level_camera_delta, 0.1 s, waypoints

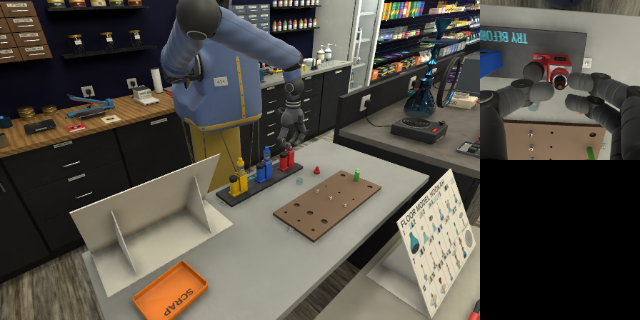R 199 518 1058, 0 100 0, 78 0 63, 13, tips 0 -19 158, 15 17 160, -15 17 160. Base. Camera 640, -3 48 88, 100 5 0

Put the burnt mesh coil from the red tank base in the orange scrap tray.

R500500500500499500494t500503500i500495500m500495500 B500500500
